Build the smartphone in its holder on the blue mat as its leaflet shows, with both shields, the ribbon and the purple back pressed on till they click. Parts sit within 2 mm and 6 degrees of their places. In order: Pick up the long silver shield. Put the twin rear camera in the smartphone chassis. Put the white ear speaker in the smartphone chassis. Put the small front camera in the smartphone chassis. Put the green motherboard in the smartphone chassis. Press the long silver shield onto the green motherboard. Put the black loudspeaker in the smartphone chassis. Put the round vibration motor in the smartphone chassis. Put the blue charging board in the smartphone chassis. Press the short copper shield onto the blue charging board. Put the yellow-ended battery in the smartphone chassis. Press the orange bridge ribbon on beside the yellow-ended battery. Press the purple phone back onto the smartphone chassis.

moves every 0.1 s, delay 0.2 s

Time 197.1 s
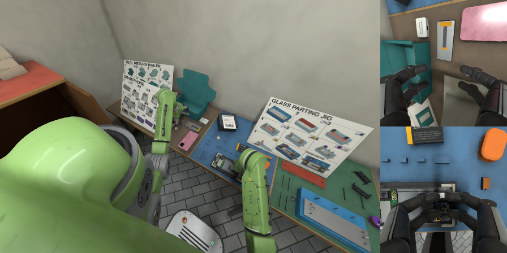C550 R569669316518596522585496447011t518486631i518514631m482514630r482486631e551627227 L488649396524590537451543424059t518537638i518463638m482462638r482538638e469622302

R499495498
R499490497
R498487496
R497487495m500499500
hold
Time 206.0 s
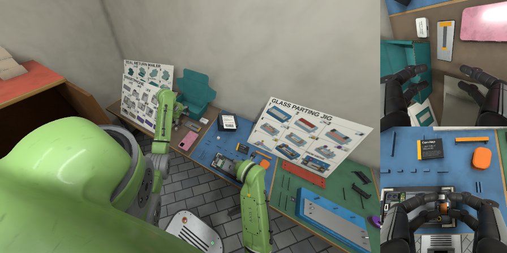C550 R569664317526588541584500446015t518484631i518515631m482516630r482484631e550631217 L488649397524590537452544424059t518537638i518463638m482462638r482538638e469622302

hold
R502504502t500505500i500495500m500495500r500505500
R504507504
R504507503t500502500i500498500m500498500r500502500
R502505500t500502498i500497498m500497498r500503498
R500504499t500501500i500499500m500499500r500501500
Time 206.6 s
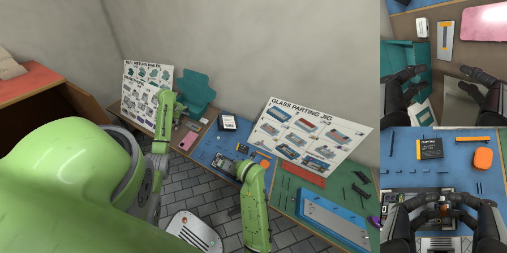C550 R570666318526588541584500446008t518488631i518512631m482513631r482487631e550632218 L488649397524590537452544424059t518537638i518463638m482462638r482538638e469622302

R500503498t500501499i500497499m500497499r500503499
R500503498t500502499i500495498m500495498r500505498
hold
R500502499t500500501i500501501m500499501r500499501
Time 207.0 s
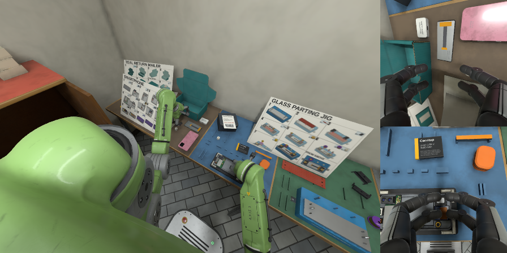C550 R570668318526588541584500446005t518490630i518510630m482512630r482489630e550632218 L488649397524590537451544424059t518537638i518463638m482462638r482538638e469622302

R499501499m500500502
R498497499r500496503
R498493498i500502501r500496503
R497490496500500500500m500500501
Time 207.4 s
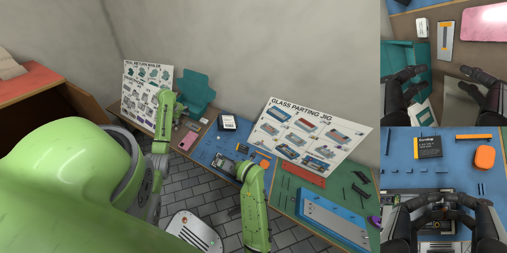C550 R571668318526588541584500446002t518490630i518509630m482510630r482492629e550632218 L488649397524590537451544424059t518537638i518463638m482462638r482538638e468622303

R497489494r500499500
R498493495m500500499r500501500
Rr500501499
hold
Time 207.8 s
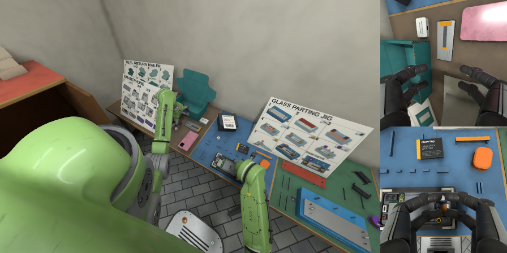C550 R570665317526588541584500446004t518490631i518510631m482511631r482489631e550631217 L488649397524590537451543424059t518537638i518463638m482462638r482538638e469622302

hold
R501498502500504503500t500494500i500506500m500505500r500495500
R502496505500509506500t500489500i500511500m500511500r500489500
R504493509499515509500t500484500i500516500m500516500r500484500
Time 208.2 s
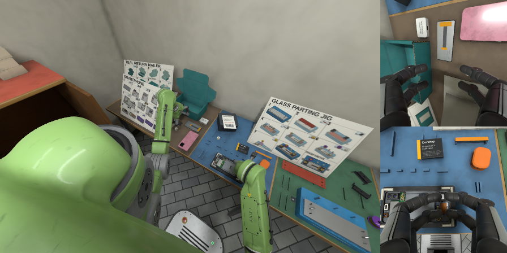C550 R569664316526588540584500446005t518490631i518510631m482511630r482490630e550631217 L488649397524590537451543424059t518537638i518463638m482462638r482538638e469622302

R505492513499519511500t500483501i500518501m500518501r500482501
R507492517498524513500t500484506i500518507m500518507r500482507
R508493521498527514500t500489506
R510494525498528514500m500507505
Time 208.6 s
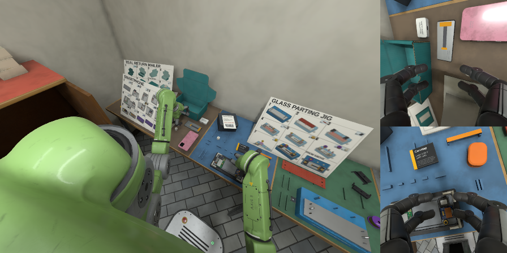C550 R571662321522591534569510429040t518472631i518527631m482527631r482473631e550630225 L488649397524590537452544424059t518537638i518463638m482462638r482538638e469622302

R510496528497528514500
R511497530496528513500
R512498530496529511500
R511499529496529510500
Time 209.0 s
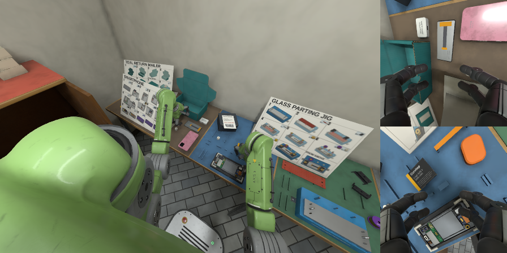C550 R575660331514596522533516407058t518463637i518537638m482537637r482463637e554625243 L488649396524590537452544424059t518537638i518463638m482462638r482538638e469622302

R510500528495529509500
R510501524495529509500
R509502520495529508500
R507502516495525506500
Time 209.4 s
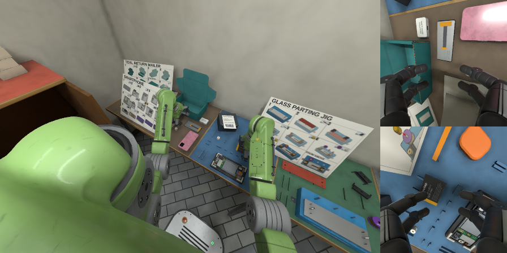C550 R579661343507599510490510401058t518463637i518537638m482537637r482463637e559618261 L488649396523590537452544424059t518537638i518463638m482462638r482538638e468622302

R505502512496520504500
R503502508497513502500
R502502505499508501500
R501500502500504501500
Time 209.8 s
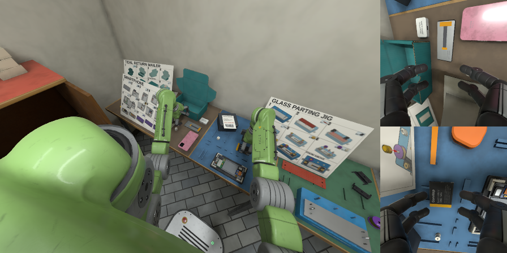C550 R581662350501600501457501410058t518463637i518537638m482537637r482463637e563611274 L487649396524590537452543424059t518537638i518463638m482462638r482538638e468622302

hold
hold
hold
hold
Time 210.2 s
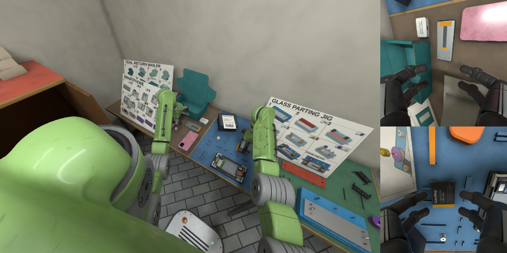C550 R581663351500600500452500412058t518463637i518537638m482537637r482463637e564609276 L487649396524590537452544424059t518537638i518463638m482462638r482538638e468622302

R501507499
R501514499
R501516498
R500513498
R500511498
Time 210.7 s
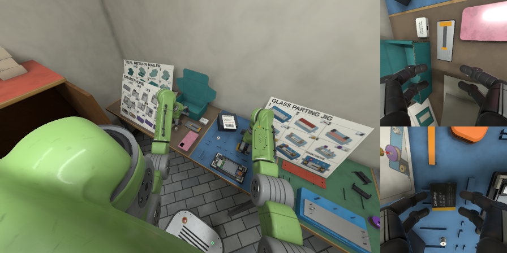C550 R582666351500600500453500412058t518463637i518537638m482537637r482463637e564611276 L488649396524590537452544424059t518537638i518463638m482462638r482538638e468622302

R500509499
R500505499
hold
R500502498t500499501
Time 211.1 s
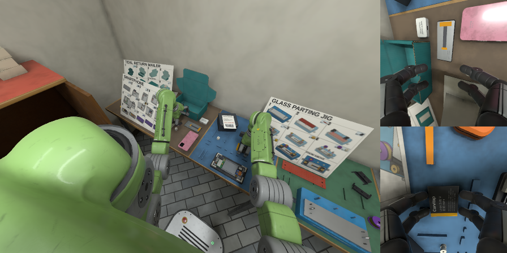C550 R582671351500600500453500412057t518464637i518537638m482537637r482464637e564613276 L487649396524590537452544424059t518537638i518463638m482462638r482538638e468622302

hold
Rt500503496i500495494m500495494r500505494
Rt500504494
Ri500495494m500495494
Rt500502498i500500501m500500501r500500501
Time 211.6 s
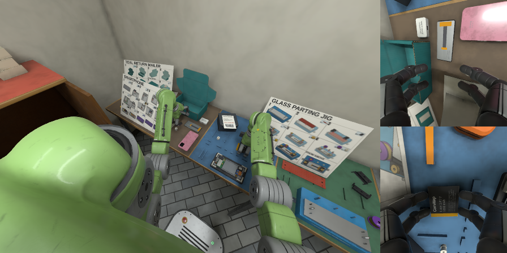C550 R582671351500600500453500412054t518465635i518534635m482534635r482466634e564613276 L488649396524590537452544424059t518537638i518463638m482462638r482538638e469622302

Rt500500504i500496501m500496501r500504501
Rt500501504i500495500m500495500r500505500
R500498498t500502502i500494497m500494497r500506497
R500495498t500503499
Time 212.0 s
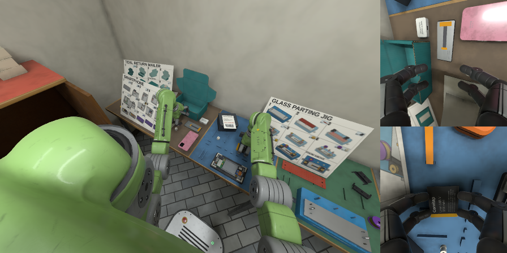C550 R582671351500600500453500412049t518467633i518532633m482532633r482468633e564613276 L488649396524590537452544424059t518537638i518463638m482462638r482538638e468622302

R501491499t500504498m500494497r500507496
R501486499t500505498i500494498m500493498r500509497
R500484498t500506498i500493498m500492498
R499484498i500491498m500491498r500510497
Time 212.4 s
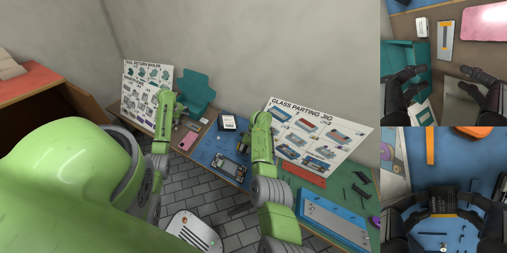C550 R582669351500600500453500412049t518467634i518532632m482532632r482467632e564612276 L487649396524590537451543424059t518537638i518463638m482462638r482538638e468622302

R500487499t500507498i500490497m500490497r500511496
Ri500489497m500489497r500512496
hold
hold
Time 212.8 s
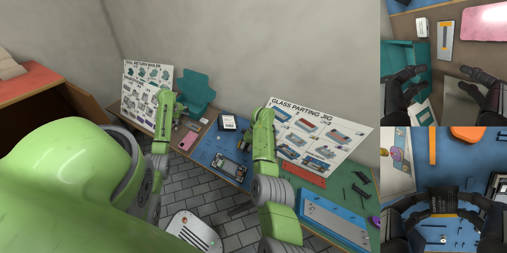C550 R582663351500600500453500412049t518467634i518532632m482532632r482468632e564610276 L487649396524590537452544424059t518537638i518463638m482462638r482538638e468622302

R500499498
Rt500508497i500489496m500488496
hold
hold
R496496493
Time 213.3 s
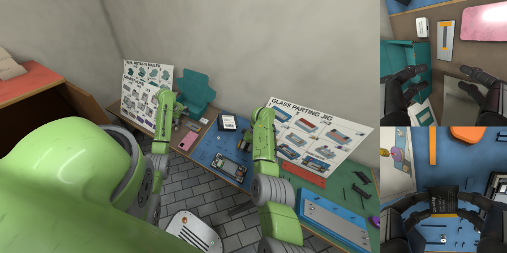C550 R582663351500600500453500412049t518467634i518532632m482532632r482468632e564610276 L487649396524590537452543424059t518537638i518463638m482462638r482538638e468622302

R490493487500501500500
R483492478500502500500
R477492471499502499500
R470495463499502500500
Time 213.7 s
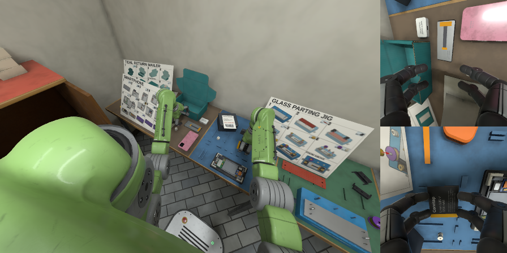C550 R579662348500600500452500412049t518467634i518532632m482532632r482468632e563611274 L487649396524590536451543424059t518537638i518463638m482462638r482538638e468622302

R465498459498503500500
R464503458498503500500
R467508461498503500500
R474514469e490509473
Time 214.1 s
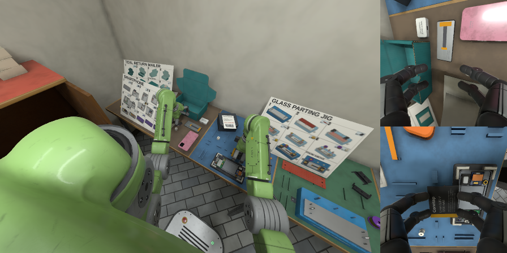C550 R567660333501600500449500414049t518467634i518532632m482532632r482468632e557617262 L488649396524590536452543424059t518537638i518463638m482462638r482538638e468622302

R482517478498502501500
R490517487
R495515492
R498508497
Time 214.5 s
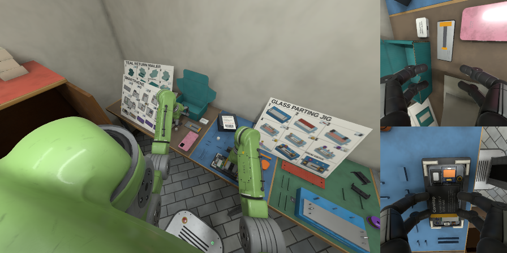C550 R557667323501600498446499416049t518467634i518532632m482532632r482468632e552623250 L488650397524590537452544424059t518537638i518463638m482462638r482538638e469622302

hold
Ri500489497m500489498
hold
hold
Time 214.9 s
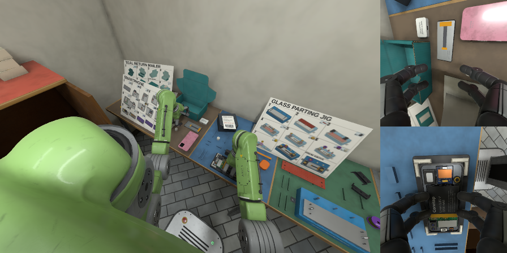C550 R556670321500600498446498416049t518467634i518532632m482532632r482468632e551625248 L488650396524590537451543424059t518537638i518463638m482462638r482538638e468622302

R500499500
R499500501
hold
R500501500
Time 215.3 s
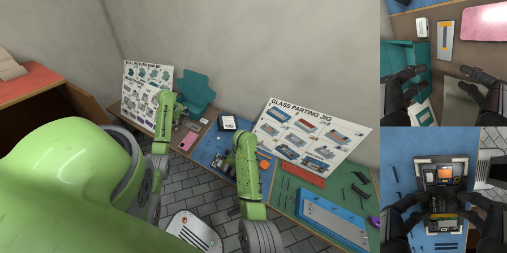C550 R556670322500600498446498416049t518467634i518532633m482533633r482468632e551625248 L488650396524590537452544424059t518537638i518463638m482462638r482538638e469622302

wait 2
R500500499t500508497i500488496m500488496r500511497
R500500500
R500500501
hold
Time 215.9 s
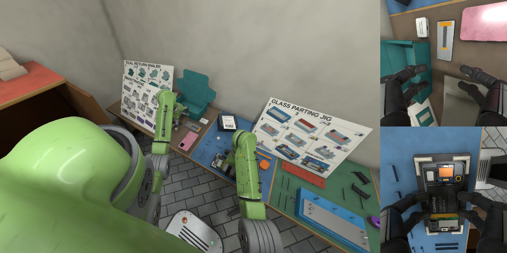C550 R556670322500600498446498416049t518467634i518533633m482533633r482468632e551625249 L488650396524590537452544424059t518537638i518463638m482462638r482538638e469622302

hold
Rt500506498i500491497m500491497r500508498
Rt500502499i500497499m500497499r500503499
Rt500499501i500500501m500500501r500500501
Ri500501502m500501502r500498502
Rt500497503i500502503m500502503r500497503
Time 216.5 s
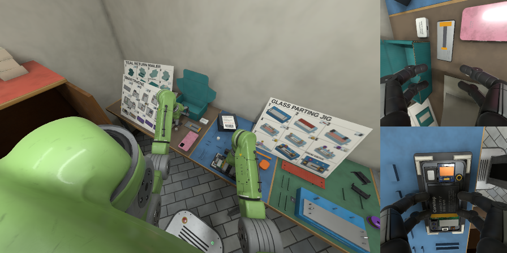C550 R556670323500600498446498416049t518468633i518533633m482533633r482468632e551625249 L488650396524590537452544424059t518537638i518463638m482462638r482538638e469622302

Rt500498503i500502503m500502503r500498503
Ri500501501
hold
Rt500498501
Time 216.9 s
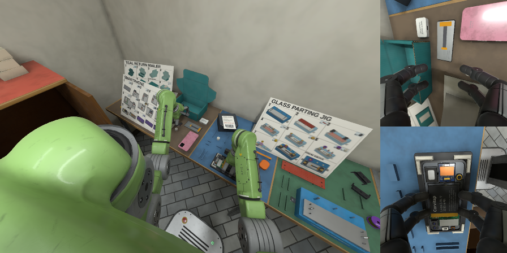C550 R556670323500600498446498416053t518467636i518535636m482535636r482466635e552625249 L488650396524590537452544424059t518537638i518463638m482462638r482538638e469622302

R500498498
R500494498t500496501r500499501
R500489499
R500486499t500499500
R500486499t500500499i500501500r500499500
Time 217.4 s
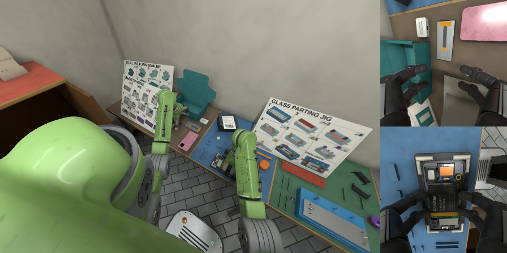C550 R556669323500600498446498416054t518464637i518535636m482535636r482465636e551624249 L488650396524590537451543424059t518537638i518463638m482462638r482538638e469622302

R500489498
hold
Rm500501500
R501499499
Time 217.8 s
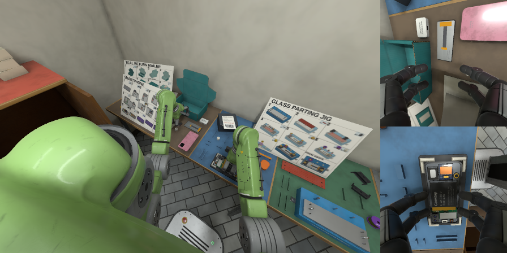C550 R555664323500600498446498416055t518464636i518535636m482535636r482465636e551621250 L488650396524590537452544424059t518537638i518463638m482462638r482538638e469622302

hold
hold
hold
R500505499t500499501i500501501m500501501r500499501
R500511500500501499500
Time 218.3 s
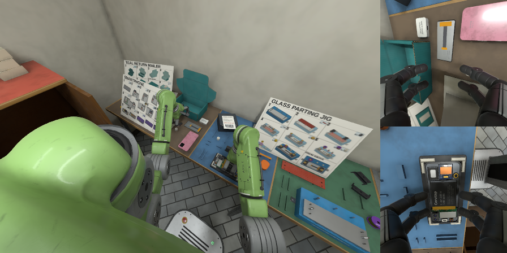C550 R556664323500600498446498416056t518464636i518536636m482536636r482464636e551621250 L488650396524590537452543424059t518537638i518463638m482462638r482538638e469622302

R500513500i500501501
R500511499
R500510498
R500508499
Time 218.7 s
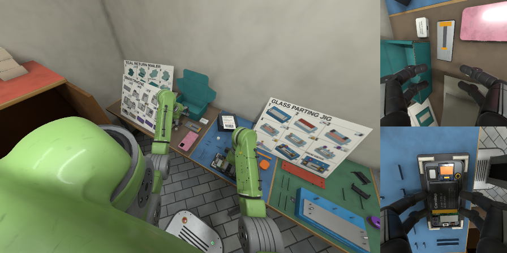C550 R556668323501600497445498416058t518463637i518537637m482537637r482463637e551623250 L488650396524590537452543424059t518537638i518463638m482462638r482538638e469622302

R500505498
hold
Rt500505496i500495494m500495494r500505495
Rt500506494
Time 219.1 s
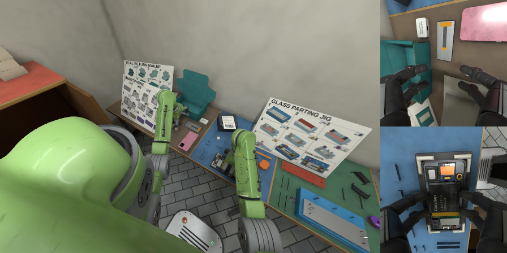C550 R556670324501600498445499416058t518463637i518537637m482537637r482464636e551625250 L488650397524590537452544424059t518537638i518463638m482462638r482538638e469622302

Rt500504497i500495495m500499499
Rt500503501i500497502m500498502r500502502
Rt500505501i500495502m500495502r500504502
Rm500494501
